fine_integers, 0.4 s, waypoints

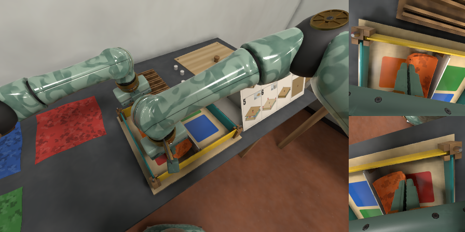R 361 11 82, 8 -14 -99, -52 84 -16, 2. L 547 126 80, 9 -14 -99, 51 -84 17, 2. Base. Head 0 52. Camera 162 0 517, 62 0 -79, 0 -100 0
36077,1096,8168,-8389,29721,-2433,223,54720,12575,8039,28650,8086,784,225,0,0,0,-10,9060

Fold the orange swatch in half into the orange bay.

35493,2015,6853,-8349,29604,-2730,106,54178,13511,6728,28456,7993,862,170,-1,-7,-1,-8,9060
